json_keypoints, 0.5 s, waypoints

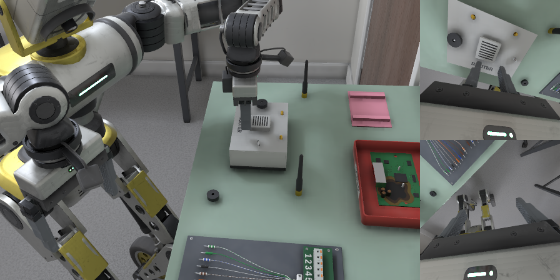R 301 -221 213, 0 0 -100, 0 -100 0, 110. L 313 214 91, 0 0 -100, 53 -85 0, 38. Base. Camera 733 -459 725, -46 60 -66, 82 56 -7
{"right": {"points": [301.0, -221.0, 332.8, 301.1, -156.0, 212.8, 301.0, -286.0, 212.8]}, "left": {"points": [312.9, 213.5, 211.1, 328.5, 189.5, 91.0, 298.1, 238.6, 91.1]}, "base": [0.0, 0.0, 0.000]}

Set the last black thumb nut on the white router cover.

{"right": {"points": [301.1, -221.1, 332.6, 301.1, -156.0, 212.7, 301.0, -286.0, 212.6]}, "left": {"points": [326.1, 98.7, 188.2, 355.7, 95.9, 68.4, 298.0, 100.4, 68.0]}, "base": [0.0, -0.1, 0.000]}
